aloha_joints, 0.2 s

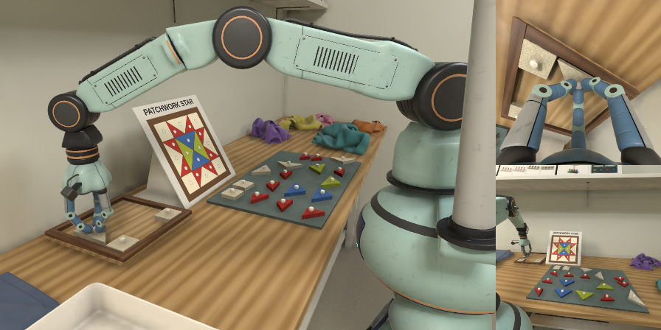R joints -25 65 49 -3 62 26, 607 289 48, 0 -1 -100, 100 2 0, 7, tips 0 -11 147, 11 7 147, -9 6 146. Torso joints 308. Base. Camera 16 740 419, 42 -85 -33, -90 -44 1
[-0.440, 1.132, 0.850, -0.060, 1.083, 0.449, 0.05, 0.000, -0.011, 0.147, 0.011, 0.007, 0.147, -0.009, 0.006, 0.146, 0.308, 0.000, 0.000, 0.000]

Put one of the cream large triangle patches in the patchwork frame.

[-0.441, 1.143, 0.844, -0.060, 1.076, 0.450, 0.00, 0.001, -0.005, 0.144, 0.003, 0.000, 0.142, -0.004, 0.002, 0.143, 0.308, 0.000, 0.000, 0.000]
